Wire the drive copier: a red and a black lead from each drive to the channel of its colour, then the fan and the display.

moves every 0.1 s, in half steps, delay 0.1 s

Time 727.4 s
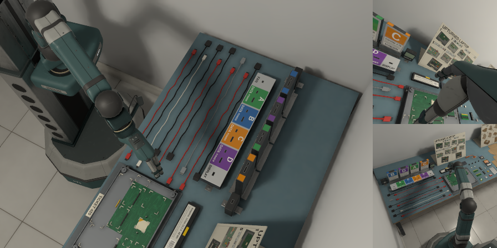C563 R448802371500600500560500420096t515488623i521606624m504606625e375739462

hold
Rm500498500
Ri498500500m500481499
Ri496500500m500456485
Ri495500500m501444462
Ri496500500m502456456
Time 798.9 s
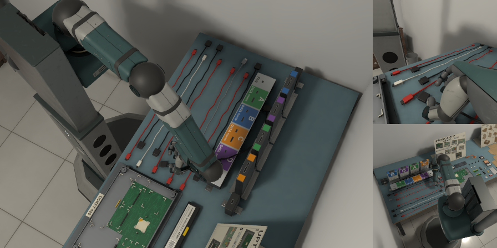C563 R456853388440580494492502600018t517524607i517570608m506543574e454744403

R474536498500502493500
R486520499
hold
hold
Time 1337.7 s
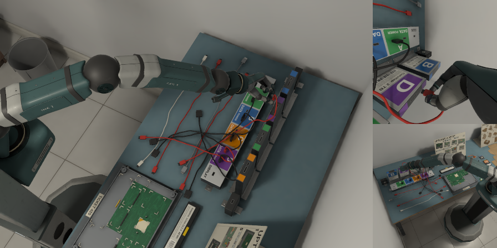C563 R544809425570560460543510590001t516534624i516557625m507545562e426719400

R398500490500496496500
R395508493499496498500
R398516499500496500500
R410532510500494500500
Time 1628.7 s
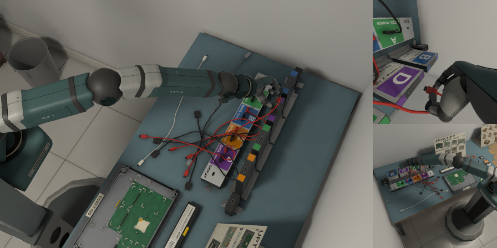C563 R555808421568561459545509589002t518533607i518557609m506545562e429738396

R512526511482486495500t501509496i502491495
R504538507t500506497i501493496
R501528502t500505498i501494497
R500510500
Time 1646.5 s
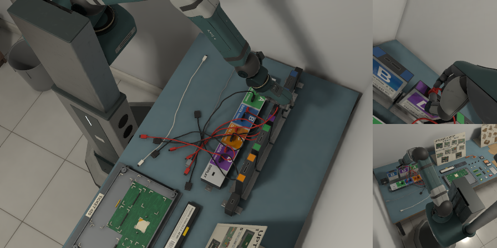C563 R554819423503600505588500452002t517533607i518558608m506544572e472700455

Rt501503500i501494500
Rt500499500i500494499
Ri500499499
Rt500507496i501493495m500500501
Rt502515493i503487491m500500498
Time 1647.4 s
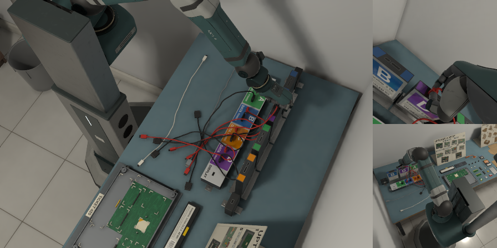C563 R554819423503600505588500452000t518535606i519554608m506544568e472700455

Rm500500497
R500504500
Rm500501497
hold
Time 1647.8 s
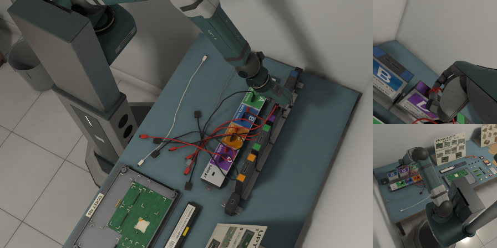C563 R554819423503600505588500452000t518535606i519554608m506544565e472700455

R501504499
hold
hold
hold
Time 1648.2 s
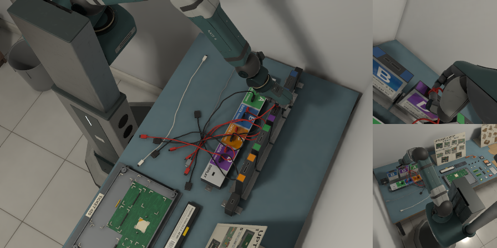C563 R554819423503600505588500452000t518535606i519553608m506545563e472701455

hold
R503498500t503523485i505478483
R503492500t503524484i505477482
R502490499t504525483i506477481
R500486500t504526482i506476479
R500484500
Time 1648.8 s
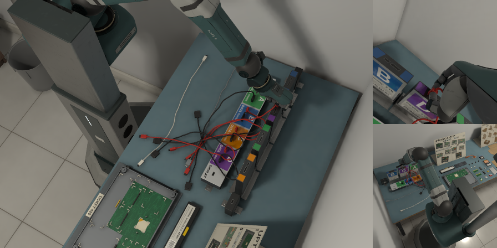C563 R554818423503600505588500452000t517535607i519553610m506545563e472700455

R500482500
Rt504527480i506475477
R500488500
hold
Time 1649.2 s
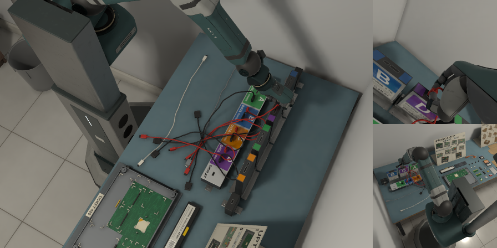C563 R554816423503600505588499452000t517536607i519553610m506545563e471699455

hold
hold
hold
hold
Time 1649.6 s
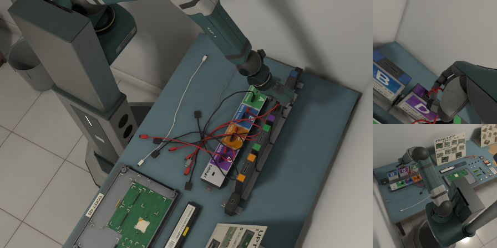C563 R554816423503600505588500452000t517536607i519553610m506545563e471699455

R498502501
hold
hold
hold
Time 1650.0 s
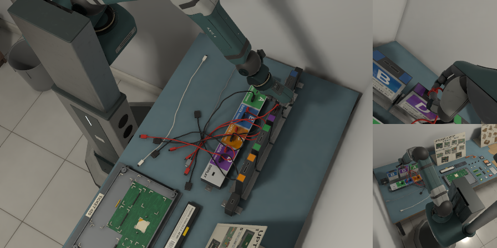C563 R554816423503600505588500452000t517536607i519553610m506545563e471699455

R500496500t504525482i506476478
R500494500
Rt504524483i505477479
hold
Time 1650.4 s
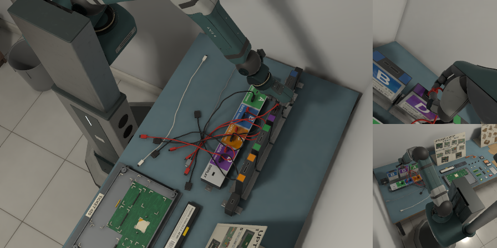C563 R554815423503600505588500452000t517536607i519553610m506545563e471698455

hold
hold
Rt504523484i505477480
R501498499
hold
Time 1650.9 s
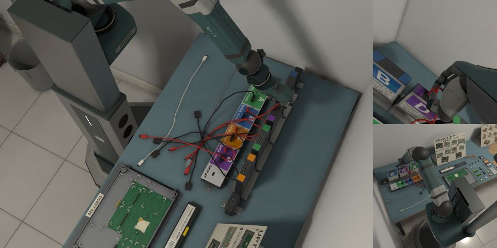C563 R554815423503600505588500452000t517536607i519553610m506545563e471698455

hold
hold
R497486503i505478481
R493470504
R484458512
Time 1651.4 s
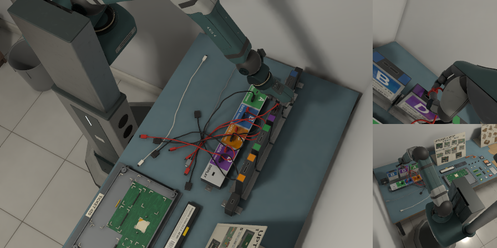C563 R554813423503600505588500452000t517536607i519553610m506545563e470696456

R472460525501500499500
R464482547503502492500
R465508563504504486500
R477514547504504489500
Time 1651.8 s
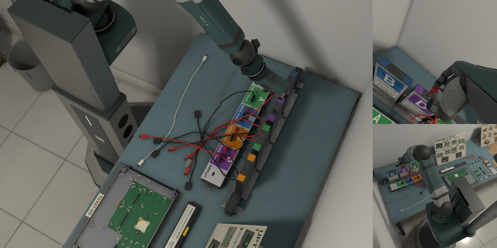C563 R548808430507600506587497451000t517536607i519553610m506545563e465689460

hold
R500502503
R501500502
hold
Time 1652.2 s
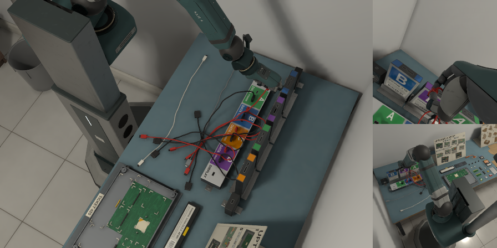C563 R546809434511599507587494450000t517536607i519553610m506545563e465688461

R501500501500500500500
hold
hold
R501500501
hold
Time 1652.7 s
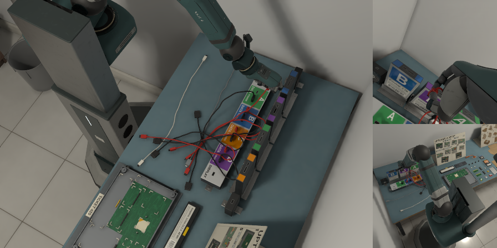C563 R546809435511599507587494450000t517536607i519553610m506545563e465688461

hold
hold
B504500500
B513500500
B521500500
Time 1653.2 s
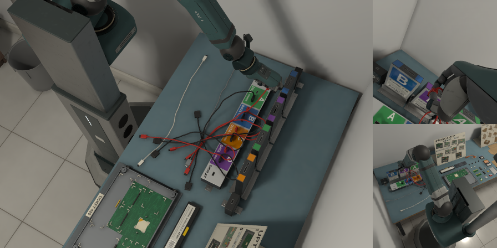C563 R547809435511599508587494450000t517536607i519553610m506545563e466688463

B520500500
hold
hold
hold
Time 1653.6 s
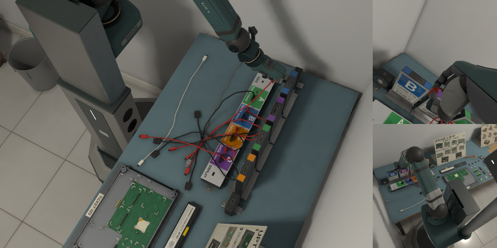C563 R551809441511599507587494450000t517536607i519553610m506545563e469688467

hold
hold
hold
hold
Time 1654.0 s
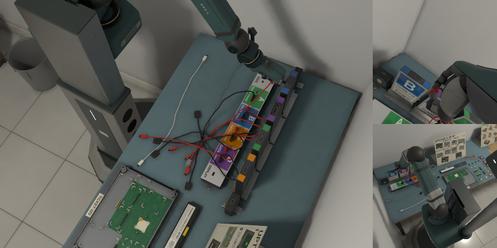C563 R550809441511599507587494450000t517536607i519553610m506545563e469688467

R483522529502500493500
R470548556504500489500
R465568560503498492500
R473578548502496496500
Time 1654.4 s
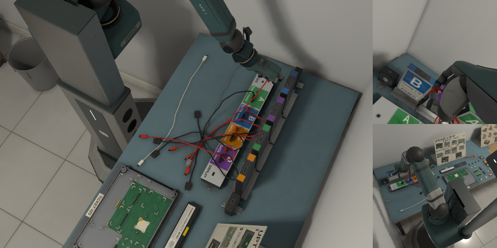C563 R546816448516598509586491450000t517536607i519553610m506545563e472691469

R481588533500496500500
R486590520
R489580509
R490568501
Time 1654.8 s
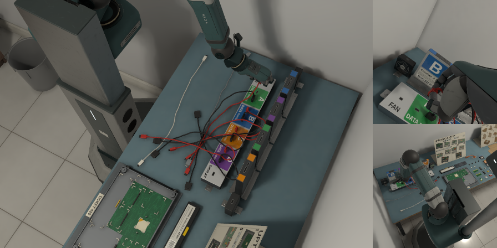C563 R542834454516598510587491452000t517536607i519553610m506545563e481704468

R495554497
R496540495
R497522497
hold
